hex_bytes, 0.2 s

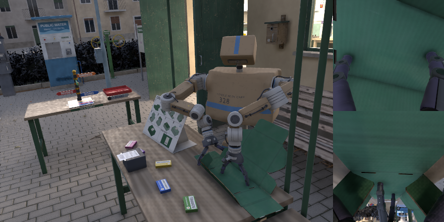R 217 746 1228, 18 85 -49, 94 0 35, 126, tips 0 -101 126, 0 103 129. L 280 745 1073, 0 100 0, -64 0 77, 126, tips 0 75 146, 0 -74 147. Base. Camera 800, -3 33 94, 100 8 0

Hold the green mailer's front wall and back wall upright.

7397F78B680979E815000800800800800800800800800800800800800127800800800800800800800800800
